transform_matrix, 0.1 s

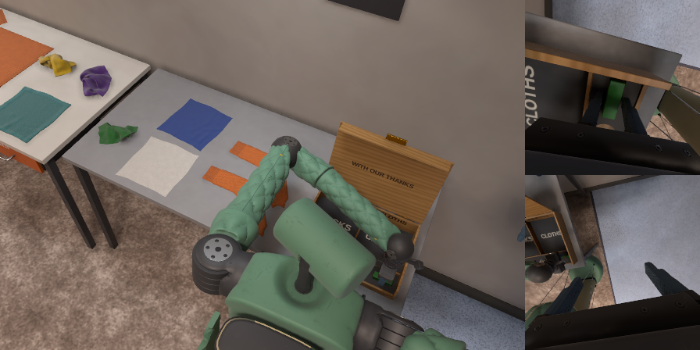R 466 -543 1256, 0 0 -100, 0 -100 0, 110. L 435 -218 834, 0 0 -100, -100 4 0, 34. Base. Camera -404 -72 2258, 58 23 -78, 42 -91 4
right matrix: 1.000 0.000 -0.002 0.466 0.000 -1.000 0.001 -0.543 -0.002 -0.001 -1.000 1.256; gripper: 0.110
left matrix: -0.045 -0.999 0.000 0.435 -0.999 0.045 -0.004 -0.218 0.004 0.000 -1.000 0.834; gripper: 0.034
base: 0.000 0.000 0.000

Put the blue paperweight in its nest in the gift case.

right matrix: 1.000 0.000 -0.001 0.466 0.000 -1.000 0.001 -0.543 -0.001 -0.001 -1.000 1.256
left matrix: -0.045 -0.999 0.001 0.435 -0.999 0.045 -0.004 -0.218 0.004 -0.001 -1.000 0.838
